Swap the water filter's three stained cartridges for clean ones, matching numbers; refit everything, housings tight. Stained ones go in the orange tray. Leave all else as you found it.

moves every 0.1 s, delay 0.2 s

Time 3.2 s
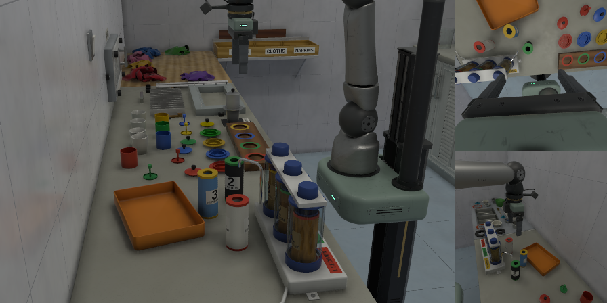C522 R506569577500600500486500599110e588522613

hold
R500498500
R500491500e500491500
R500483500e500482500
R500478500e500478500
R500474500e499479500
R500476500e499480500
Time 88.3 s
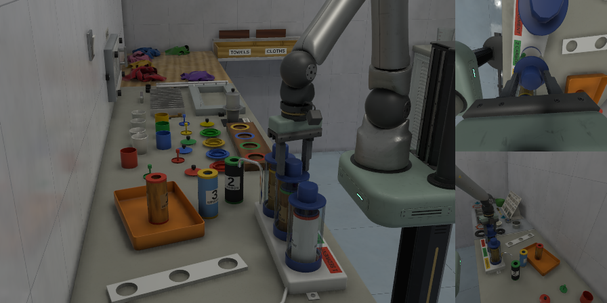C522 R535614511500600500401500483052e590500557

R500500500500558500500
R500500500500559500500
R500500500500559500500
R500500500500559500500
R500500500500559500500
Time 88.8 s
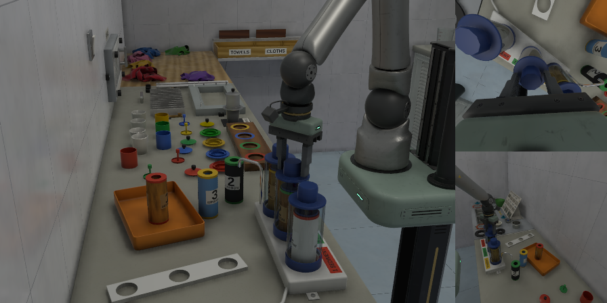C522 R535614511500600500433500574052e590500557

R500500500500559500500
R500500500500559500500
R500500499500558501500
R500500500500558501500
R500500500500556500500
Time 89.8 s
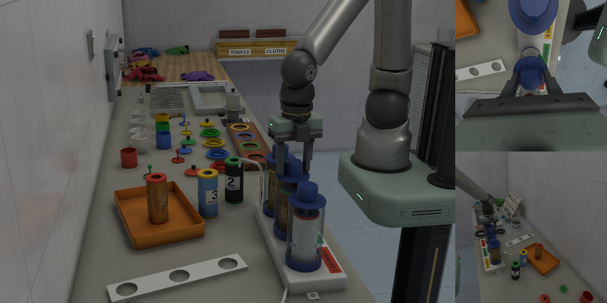C522 R535614511500600500598500518052e592501555

hold
R500500500500500500479
hold
R500500500
hold
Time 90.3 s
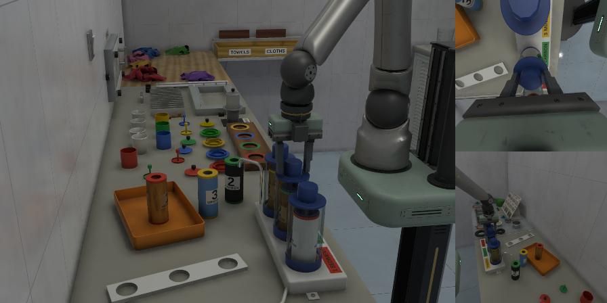C522 R535614511500600500599500516052e592501555

R500500500500493500500
R500500500500477500500
R500500500500461500500
R500500500500451500500
R501500500500447500500
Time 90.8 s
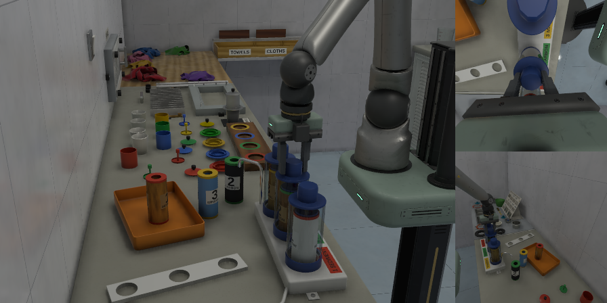C522 R535614511500600500592500539041e592501555

R501500500500445500500
R501500500500445500500
R501500500500445500500
R501500500500445500500
R501500500500445500500
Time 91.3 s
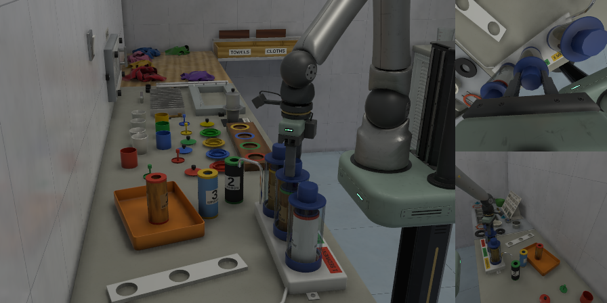C522 R535614511500600500515500599041e591500556

R501500500500445500500
R501500500500445500500
R501500500500445500500
R501500500500444500500
R501500501500444500500
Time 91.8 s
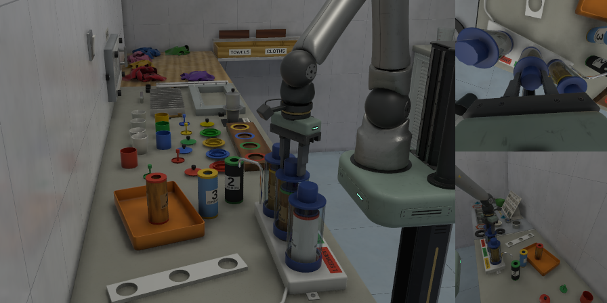C522 R535613511500600500429500571041e590500557

R500500501500445500500
R500500500501445500500
R501500500500445500500
R500499500500445500500
R500499501500445500500e502500499
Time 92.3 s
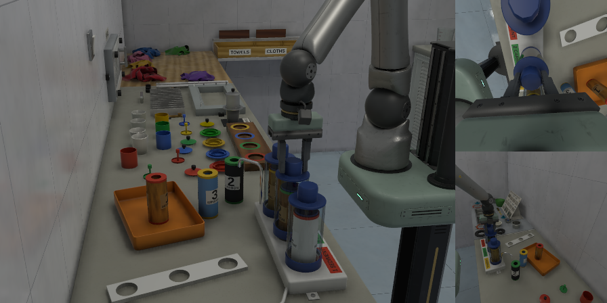C522 R535613511500600500404500473041e590500558

R500498501500447500500
R500497500500452500500
R500496500500463500500
R500497500500481500500
hold
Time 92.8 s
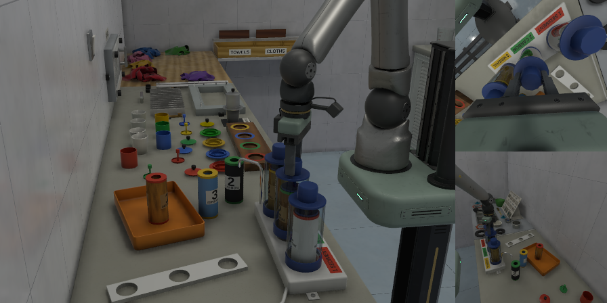C522 R535613511500600500477500403041e590500559

hold
R500490500500500501500
R500477500
R501461500500500500500
R500449500
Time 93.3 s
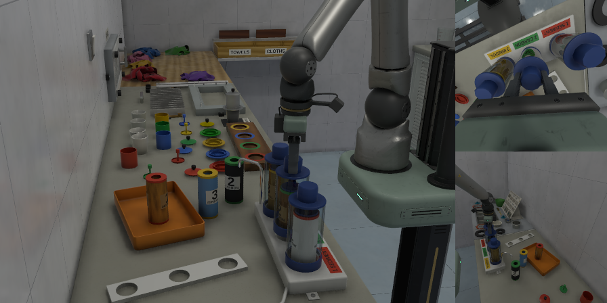C522 R535611511500600500487500401041e591500560

R500442500
R500442500
R496448501500502500500
R490458503500507500500
R474471509500519500500
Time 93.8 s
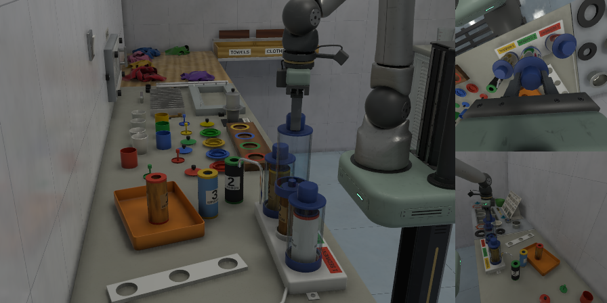C522 R535583511500600500487500401041e600498568

R458483515500531500500
R447495518500538500500
R447504519500539500500
R457515516500532500500
R471526511500522501500
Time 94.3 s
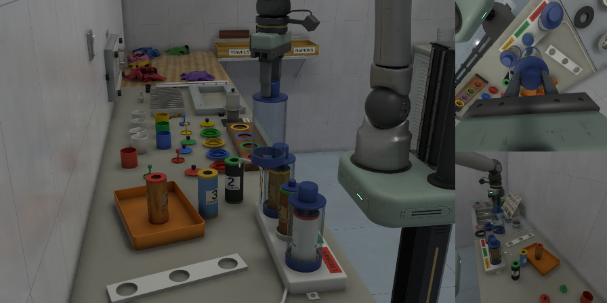C522 R515570518500600500440500420041e590500563

R486540505500511501500
R496551501
R500557500
R501559500
R501559500e481509483
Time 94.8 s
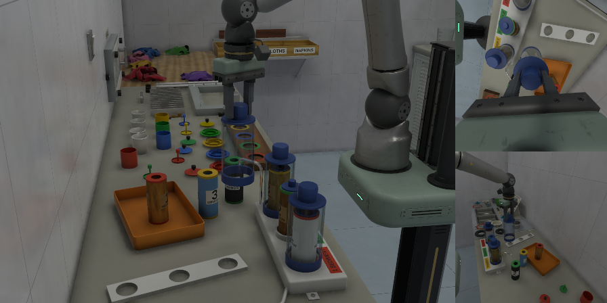C522 R504587521500600500420500440041e582502559

R501556500
R501545499
R500533500
R500520500
R501511500
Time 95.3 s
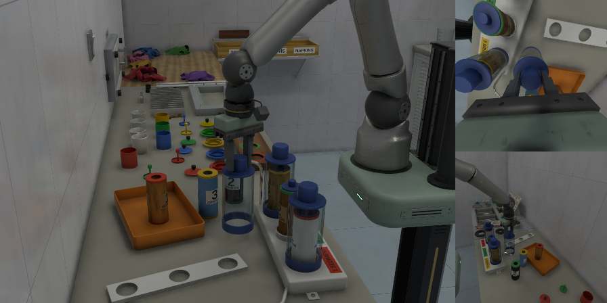C522 R504618521500600500421500439041e572507551

R500504500
hold
hold
hold
R500500500500500500517
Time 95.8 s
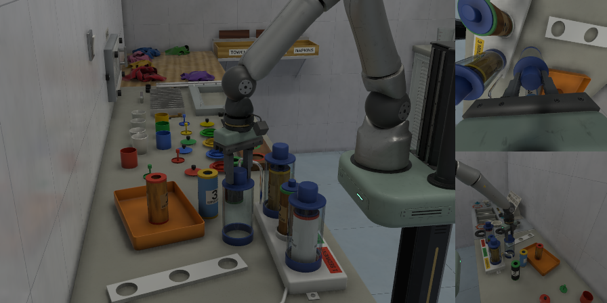C522 R504624521500600500421500439041e569508549

hold
hold
hold
R500494500
R500483500
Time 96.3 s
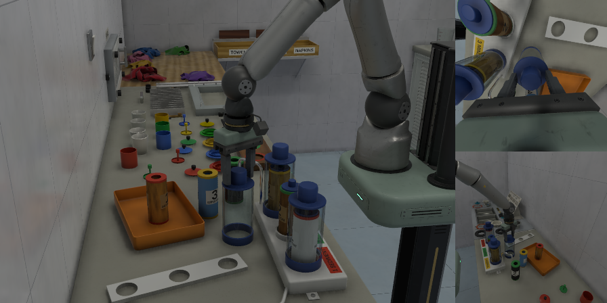C522 R504624521500600500421500439058e569508549

R503473499
R509466498
R522468492
R540478485
R553492481
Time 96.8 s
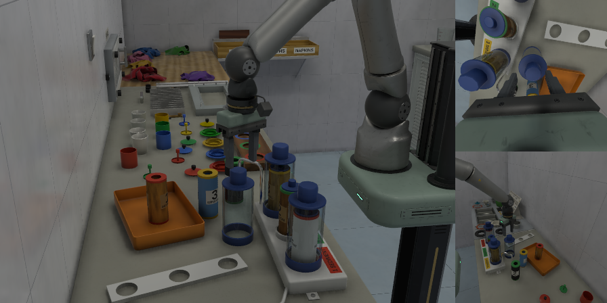C522 R509610520500600500421500439058e578504554

R556503480
R546515483
R529526490
R514530495
R505526498
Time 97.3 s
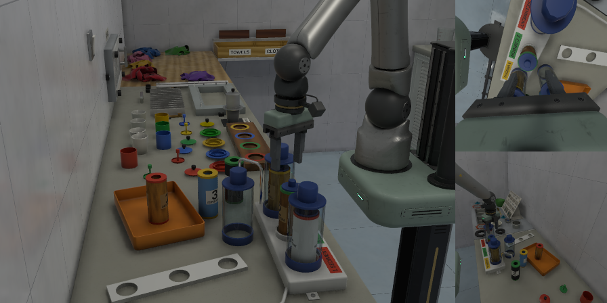C522 R534614511500600500421500439058e589501558

R501517500
R499508500
hold
hold
hold
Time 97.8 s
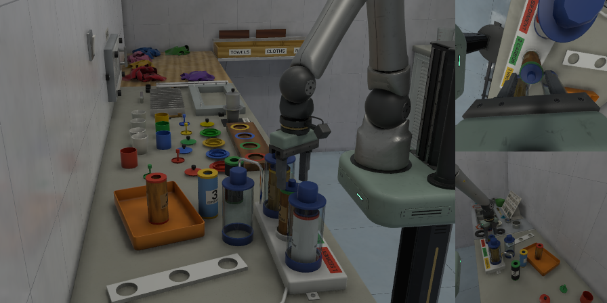C522 R535622511500600500421500439058e586502554

R500499500500500500460
R500500500500500500460
R500500500500500500460
R500500501500500500482
hold
hold
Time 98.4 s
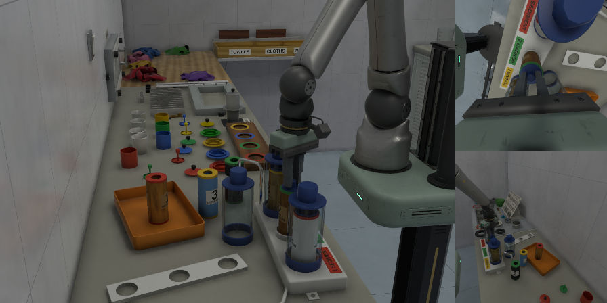C522 R535622511500600500421500439017e586502554

R500496500
R500490500
R499481502
R495474504500501500500
R485474513500504500500
R472481526501507500500
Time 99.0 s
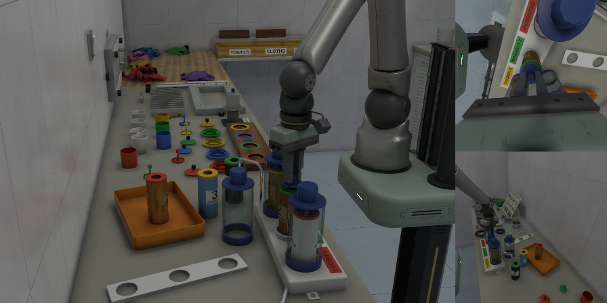C522 R534616511500600500420500439017e589501558

R464489536500509500500
R463497543500510500500
R465502548500511500500
R469504550500511500500
R473506552501511501500
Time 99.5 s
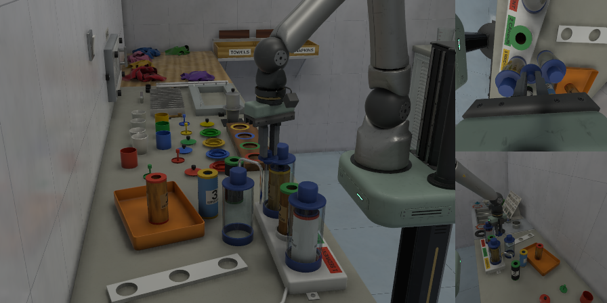C522 R518609529500600500412500452017e585501561

R478509554501511501500e487503501
R484511555500510500500
R488511553500510500500
R492511545501508500500
R496512531501505500500
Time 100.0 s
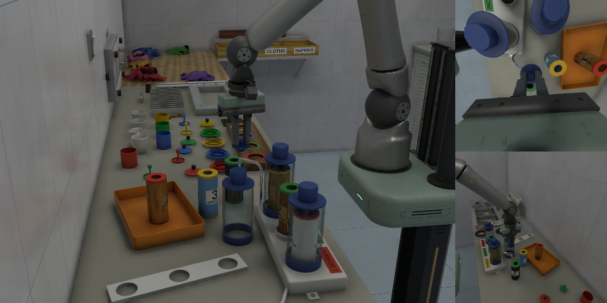C522 R506613555500600500405500469017e579502562

R499510517500503500500
R500504507
hold
hold
R500500499
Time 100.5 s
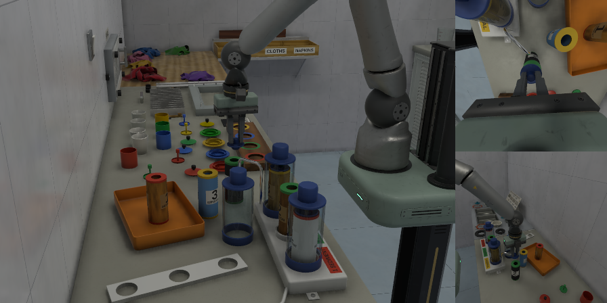C522 R503618570500600500402500478017e574503564

hold
hold
R500500499
hold
R500500499
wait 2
R499506504
R498513508
